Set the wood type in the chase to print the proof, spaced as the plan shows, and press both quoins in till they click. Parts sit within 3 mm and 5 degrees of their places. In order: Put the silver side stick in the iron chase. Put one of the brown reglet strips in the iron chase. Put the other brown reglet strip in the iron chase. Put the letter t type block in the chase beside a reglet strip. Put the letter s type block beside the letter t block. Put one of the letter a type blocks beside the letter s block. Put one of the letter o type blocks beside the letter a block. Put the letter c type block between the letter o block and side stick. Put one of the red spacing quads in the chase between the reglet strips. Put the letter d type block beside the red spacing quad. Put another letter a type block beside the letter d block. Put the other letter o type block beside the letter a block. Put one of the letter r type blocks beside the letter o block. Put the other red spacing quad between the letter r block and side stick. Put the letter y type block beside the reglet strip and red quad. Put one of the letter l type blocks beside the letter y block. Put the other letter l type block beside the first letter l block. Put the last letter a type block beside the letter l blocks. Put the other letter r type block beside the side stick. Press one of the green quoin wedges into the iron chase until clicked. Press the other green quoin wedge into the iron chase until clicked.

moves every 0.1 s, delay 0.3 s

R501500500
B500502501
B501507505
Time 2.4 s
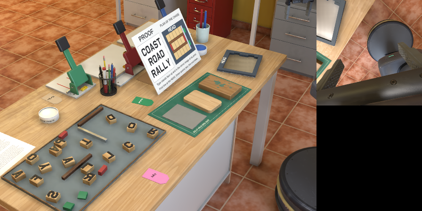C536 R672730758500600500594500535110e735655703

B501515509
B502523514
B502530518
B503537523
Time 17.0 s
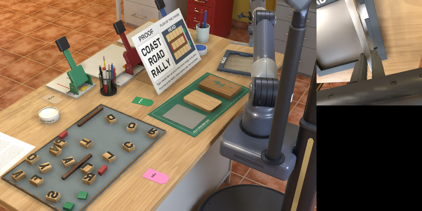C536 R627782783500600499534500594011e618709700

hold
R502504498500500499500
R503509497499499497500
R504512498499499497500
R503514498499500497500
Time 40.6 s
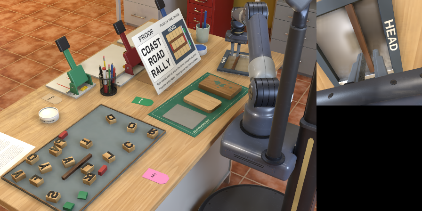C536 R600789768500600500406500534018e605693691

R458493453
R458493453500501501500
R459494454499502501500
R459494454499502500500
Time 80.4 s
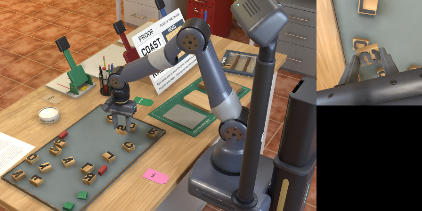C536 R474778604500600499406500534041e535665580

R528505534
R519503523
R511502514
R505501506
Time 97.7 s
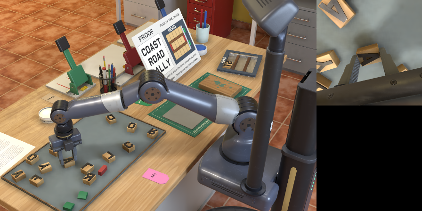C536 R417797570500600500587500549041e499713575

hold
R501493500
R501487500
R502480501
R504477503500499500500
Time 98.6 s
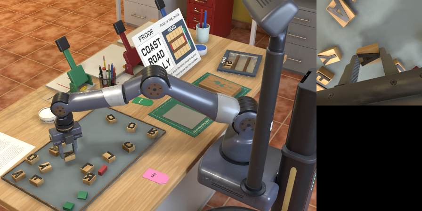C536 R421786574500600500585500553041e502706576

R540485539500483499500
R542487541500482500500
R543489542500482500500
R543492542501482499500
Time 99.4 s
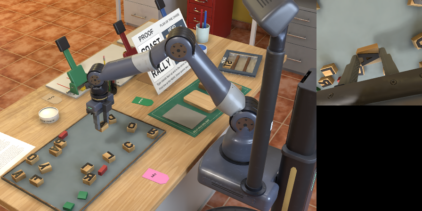C536 R454777608500600500548500588041e525677591

R543503542501482499500
R542504541500482500500
R542505542500482500500
R541506540501483500500
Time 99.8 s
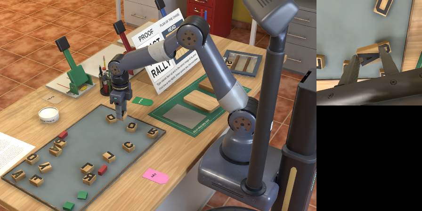C536 R470778624500600500526500597041e536671598

R536506535501485499500
R529505528500487499500
R519503519500491500500
R512502512501495500500
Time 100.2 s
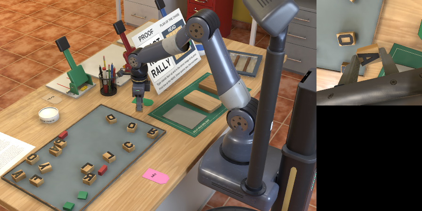C536 R489781643500600500498500600041e543669605

R506500505
R502500501
hold
hold
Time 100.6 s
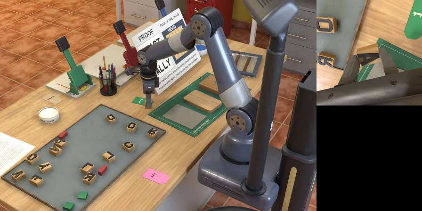C536 R493782648500600500492500600041e546669608

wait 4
R500500500
hold
hold
hold
R501499500 B500496500
B500487500
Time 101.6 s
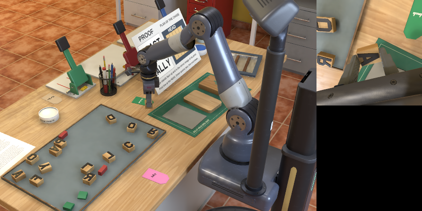C536 R493782648500600500492500600041e545669608

B501473500
B501460500
B501449500
B501443500
B502441500
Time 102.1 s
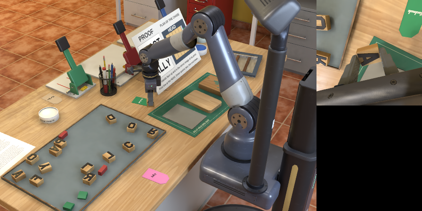C536 R498782656500600501492500600041e551669617

B502441500
B501446499
B501454499
B501466500
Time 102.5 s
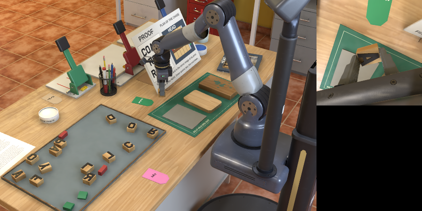C536 R510782676500600500492500600041e565669638

B501480500
hold
hold
R505498503500498500500 B500500500
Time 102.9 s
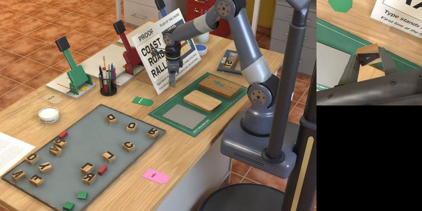C536 R520782691500600500492500600041e573669652

R512497511500496500500
R522496521500492500500
R529495528500488500500
R537494536500485500500
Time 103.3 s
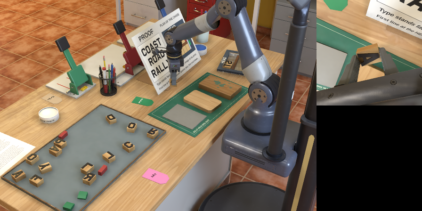C536 R523781694500600500489500599041e574669653

R543494542500482500500
R546496545501481500500
R546498545501481499500
R546499545500481499500
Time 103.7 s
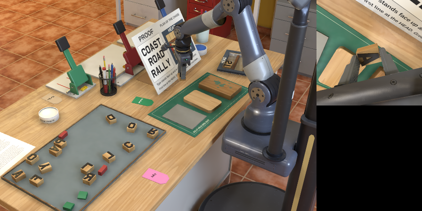C536 R536779707500600500471500596041e582668658

R545500545500480500500
R545503545501480500500
R545505544501481499500
R545506545501481499500
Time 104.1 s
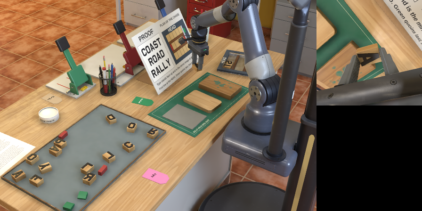C536 R558779729499600499441500581041e589671668

R545507544500480500500
R545510544500480500500
R543511543501481499500
R538510538501483499500
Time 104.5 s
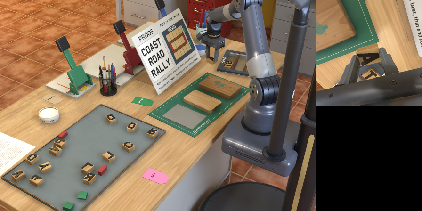C536 R577781749500600499420500561041e596677680

R532509532501486500500
R522507521501491500500
R513504512500494500500
R506501505
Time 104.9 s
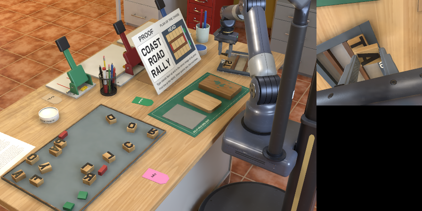C536 R593786764500600499409500541041e603687692

hold
hold
hold
hold
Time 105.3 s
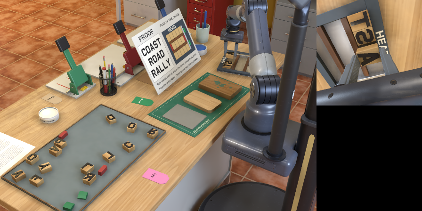C536 R598788770500600499406500534041e605690694

hold
R499499498
hold
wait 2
R502502501
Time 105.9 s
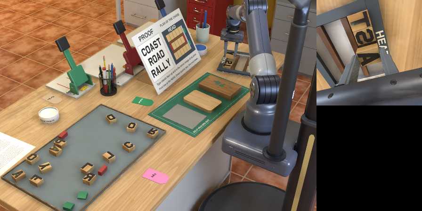C536 R597788769500600499406500534041e605690694

R503505502
R503507502
R502507500
R501508499
R500509499
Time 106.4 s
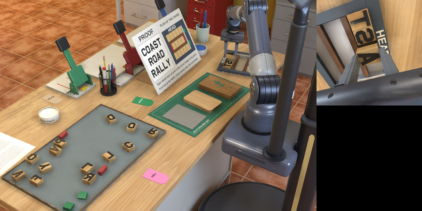C536 R598789770500600499406500534041e605692695

R500510500
R500510499
R499509499
R498507499
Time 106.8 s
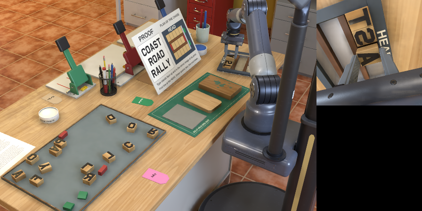C536 R598793770500600499406500534041e605693697

R498504498
R498502498
R499500499501500500500
R499500499
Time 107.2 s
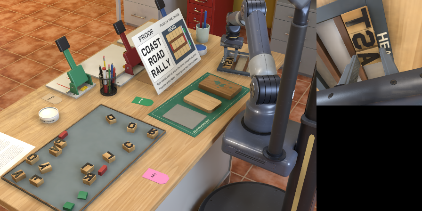C536 R598797770500600499406500534041e605695697

hold
hold
R499500499500500500510
R499500499500500500505
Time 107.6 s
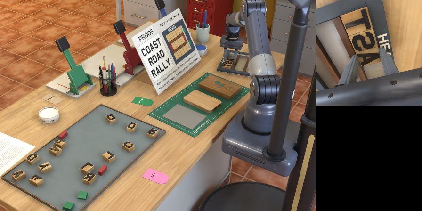C536 R598797770500600500406500534041e605694697

hold
hold
hold
hold
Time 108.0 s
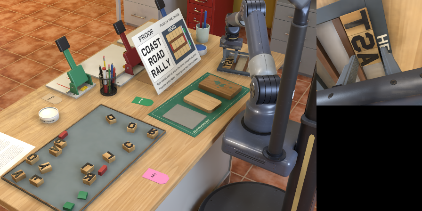C536 R598798770500600500406500534046e604695697

hold
hold
R501499500
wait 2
R500499499
hold
R500498499
R500493499
R499487498
R496481495500501500500
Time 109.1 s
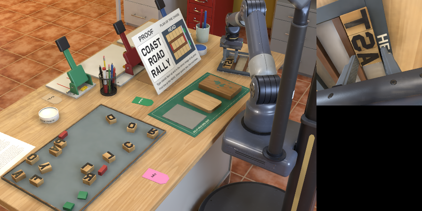C536 R598797770500600500406500534046e605695697

R491478489500503500500
R481480477500506500500
R471484465500510500500
R464488457500513500500
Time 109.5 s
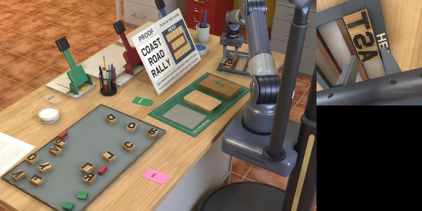C536 R597791768500600500406500535046e604690694

R462491454500514500503
R460493452500514501500
R460493452500514501500
R460493452499514500500
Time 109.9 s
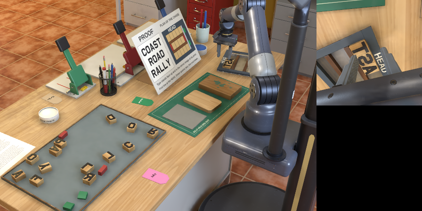C536 R583785753501600500413500549046e597678682

R460494453499514500500
R461495453499514500500
R460496452500514501503
R460497452500514501500
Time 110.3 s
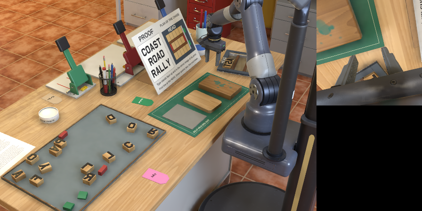C536 R566782732501600500425500567049e591671669

R461498453499514500500
R460499453499514500500
R460500453500514501500
R460501453500515501500
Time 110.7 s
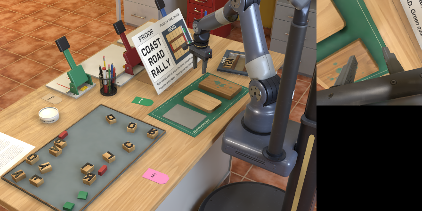C536 R549781711501600500441500581052e585666657

R460502453499515501503
R459502453499514501500
R459502453499514500500
R460503454499514500500
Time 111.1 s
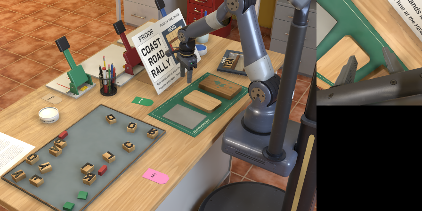C536 R531781690501600501460500592052e578666649

R459504453500514501500
R460504453500514501500
R461504454499514501500
R460505454499514500500
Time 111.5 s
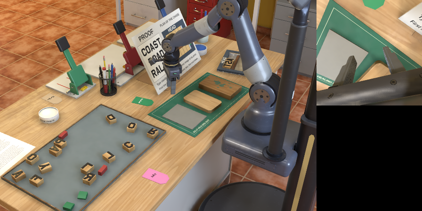C536 R511783667501600501483500599055e569668641

R461505455499514500500
R460505453499515501500
R462505455500514501500
R467505461500512501500
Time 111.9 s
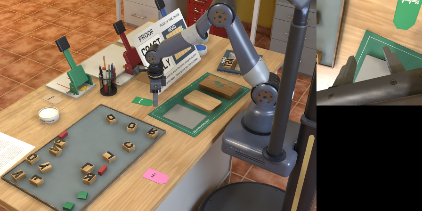C536 R494785646501600500505500600055e558673633

R473504468499510501500
R481502478499507501500
R489501487500504500500
R496499494
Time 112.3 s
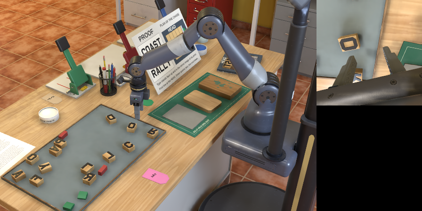C536 R480787630501600500522499598055e549680626

hold
R501499501
hold
hold
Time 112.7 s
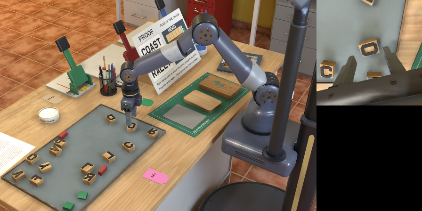C536 R476788625501600500527499596055e546682624

hold
R501499501
R501499502
hold
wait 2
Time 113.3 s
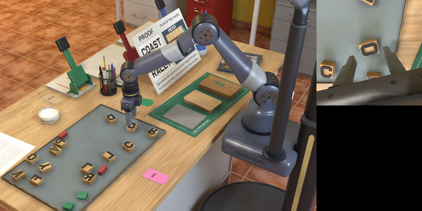C536 R476788625501600500527500596055e546682624

R501504500499500501495
R501509500
R501513500
R501514500
R501512500
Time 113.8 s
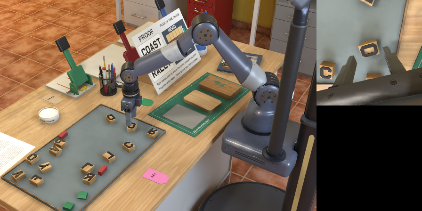C536 R475790625500600499527501596050e546683624

R502509500
R502505500
R501503501
hold
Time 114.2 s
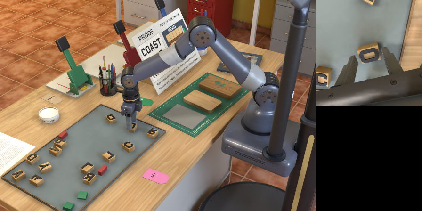C536 R476796625500600499527501596050e544685624

hold
R501499500500500500485
hold
hold
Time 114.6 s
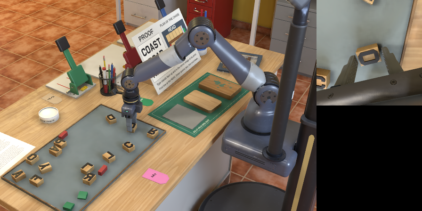C536 R476797625500600499527501596050e543686624

hold
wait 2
R501494500
R501487500
R502480501
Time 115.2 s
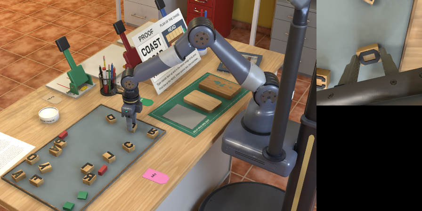C536 R476797625500600499527500596041e543686624

R504477504
R511479513500497500500
R519483523500494500500
R529487534500491500500
